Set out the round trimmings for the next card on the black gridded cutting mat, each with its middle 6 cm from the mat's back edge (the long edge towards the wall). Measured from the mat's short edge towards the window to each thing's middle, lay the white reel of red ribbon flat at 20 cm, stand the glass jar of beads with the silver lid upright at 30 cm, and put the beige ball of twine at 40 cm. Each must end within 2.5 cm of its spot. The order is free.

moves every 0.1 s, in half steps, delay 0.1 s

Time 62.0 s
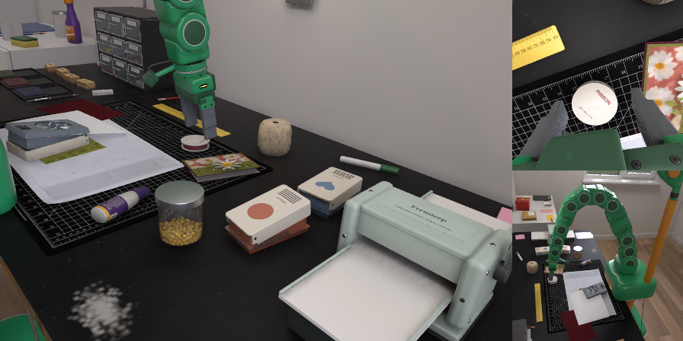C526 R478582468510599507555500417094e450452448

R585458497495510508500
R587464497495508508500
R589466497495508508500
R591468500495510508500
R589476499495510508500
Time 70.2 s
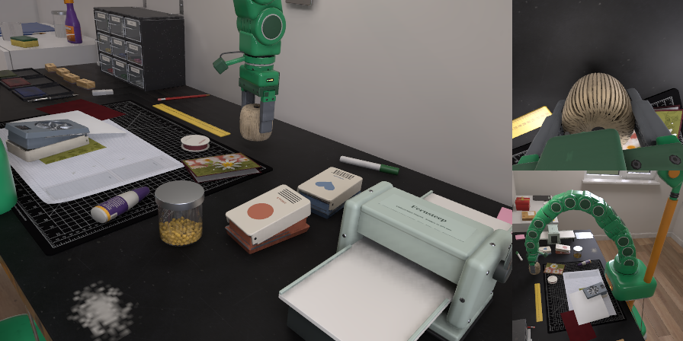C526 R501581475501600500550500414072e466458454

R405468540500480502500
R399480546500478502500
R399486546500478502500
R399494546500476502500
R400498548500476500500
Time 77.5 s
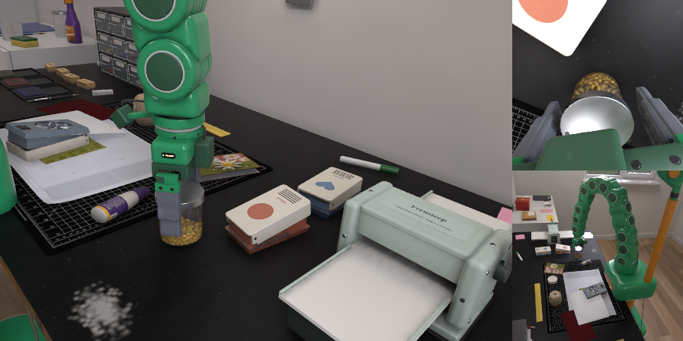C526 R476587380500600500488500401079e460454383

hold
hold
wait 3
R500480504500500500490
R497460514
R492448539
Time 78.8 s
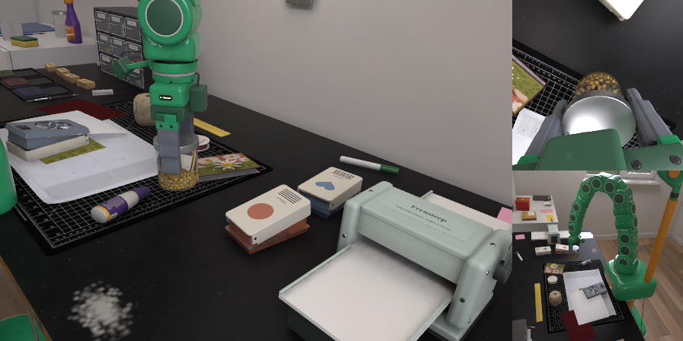C526 R470573408500600499491499400073e447442406

R474492612502494500500
R474494614502494500500
R474496614502494502500
R474498612502494502500
R474500612502494500500
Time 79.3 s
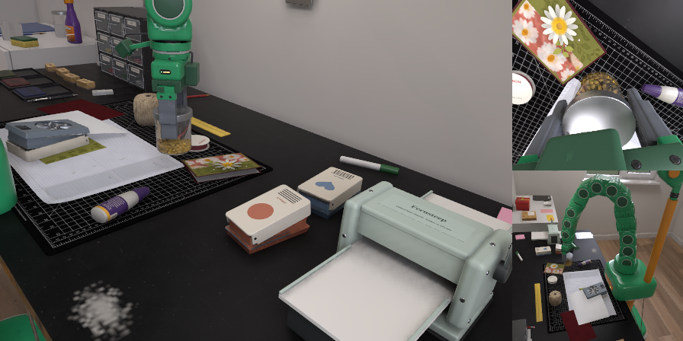C526 R464572438500600499497499400073e440441431

R472502612502494500500
R472504614502494502500
R474506612502494502500
R474510612502494500500
R474516612502494500500
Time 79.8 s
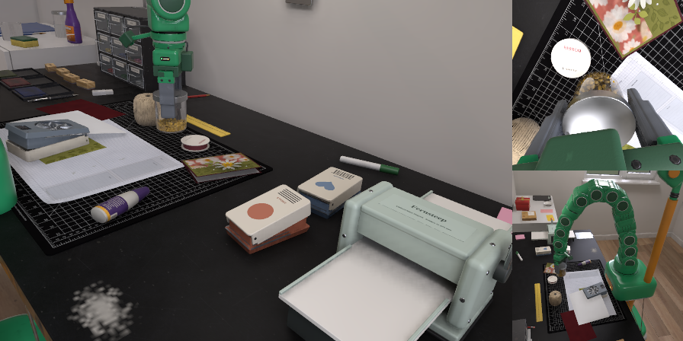C526 R457573468500600499502499400072e432444454

R474526608
R479534598502496500500
R484544571
R490548537
R495540513
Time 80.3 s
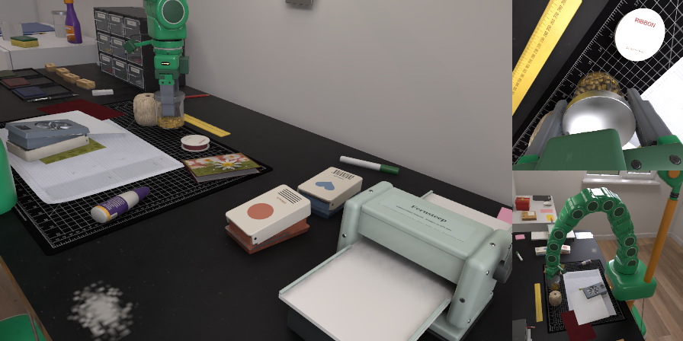C526 R453583486500600500505500400072e429453472

R498528504
R498514500
hold
hold
R500500498500500500513
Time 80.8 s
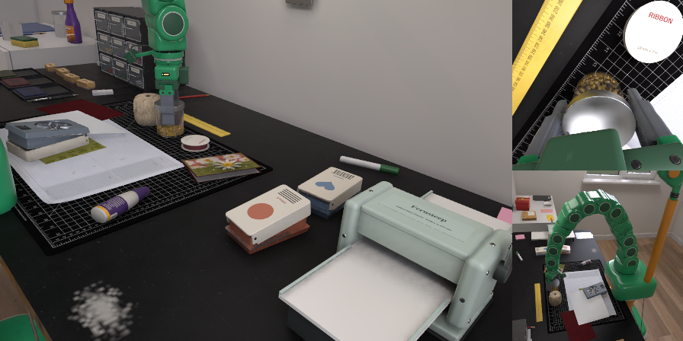C526 R453586486500600500505500400073e431456474

R500496500
R500480500
R498460500
R496434496
R493414491
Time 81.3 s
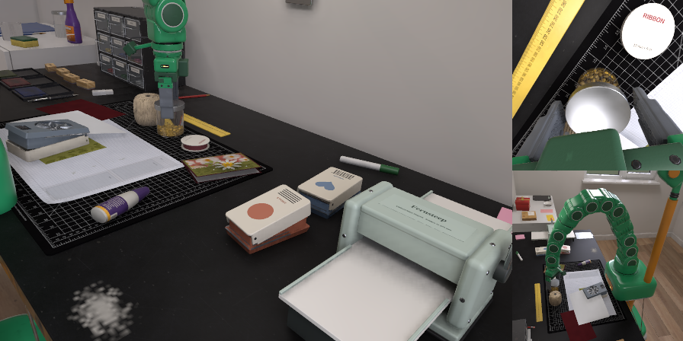C526 R453576486500600500505500400086e426449471

R482410480
R473418471500500502508
R471440469
R475462473
R486484484
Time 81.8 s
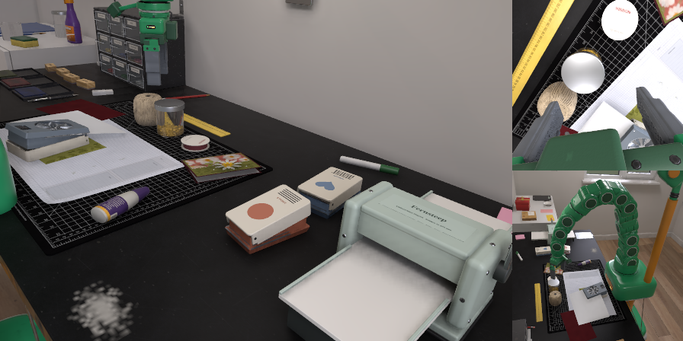C526 R446559479500600501505501400094e415435460

hold
hold
hold
hold
hold
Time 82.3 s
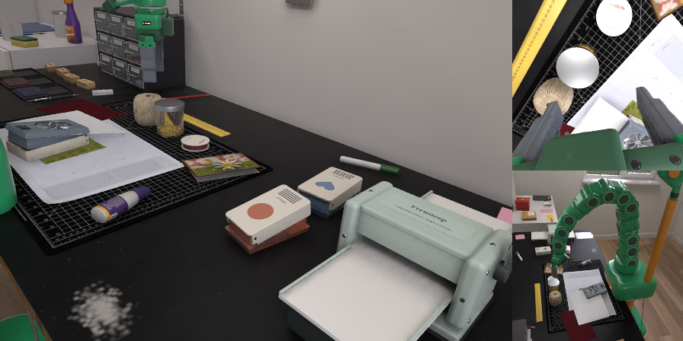C526 R446559479499600500505500400094e414435460

hold
hold
hold
hold
hold
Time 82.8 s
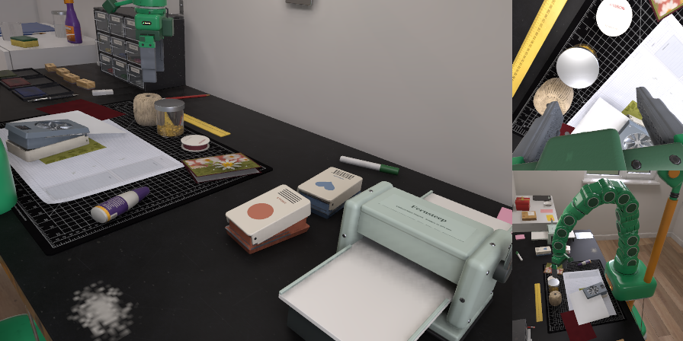C526 R446559479500600500505500400094e414435460

done
